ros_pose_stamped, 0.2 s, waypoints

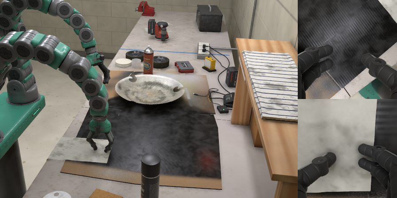R 610 -214 23, 0 0 -100, 100 5 0, 32, tips 0 -25 145, 12 24 147, -12 24 146. L 535 94 195, 33 -26 -91, -63 -78 0, 41, tips 0 30 145, 12 -29 146, -12 -29 146. Camera 967 -1474 930, -11 88 -45, 99 13 3
right_pose: {position: {x: 0.6102, y: -0.2144, z: 0.0227}, orientation: {x: -0.689, y: -0.725, z: 0.000, w: 0.001}}
right_gripper: {position: 0.0317}
right_thumb: {thumb_x: 0.0000, thumb_y: -0.0251, thumb_z: 0.1453}
right_index: {index_x: 0.0115, index_y: 0.0237, index_z: 0.1468}
right_middle: {middle_x: -0.0115, middle_y: 0.0237, middle_z: 0.1465}
left_pose: {position: {x: 0.5348, y: 0.0935, z: 0.1948}, orientation: {x: 0.920, y: -0.327, z: 0.203, w: 0.070}}
left_gripper: {position: 0.0414}
left_thumb: {thumb_x: 0.0000, thumb_y: 0.0299, thumb_z: 0.1454}
left_index: {index_x: 0.0115, index_y: -0.0287, index_z: 0.1463}
left_middle: {middle_x: -0.0115, middle_y: -0.0286, middle_z: 0.1464}

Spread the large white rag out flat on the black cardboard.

right_pose: {position: {x: 0.6112, y: -0.2142, z: 0.0207}, orientation: {x: -0.689, y: -0.725, z: 0.000, w: 0.001}}
right_gripper: {position: 0.0319}
right_thumb: {thumb_x: 0.0000, thumb_y: -0.0250, thumb_z: 0.1452}
right_index: {index_x: 0.0115, index_y: 0.0239, index_z: 0.1464}
right_middle: {middle_x: -0.0115, middle_y: 0.0243, middle_z: 0.1463}
left_pose: {position: {x: 0.5348, y: 0.0936, z: 0.1949}, orientation: {x: 0.920, y: -0.327, z: 0.203, w: 0.070}}
left_gripper: {position: 0.0419}
left_thumb: {thumb_x: 0.0000, thumb_y: 0.0300, thumb_z: 0.1454}
left_index: {index_x: 0.0115, index_y: -0.0285, index_z: 0.1462}
left_middle: {middle_x: -0.0115, middle_y: -0.0291, middle_z: 0.1468}
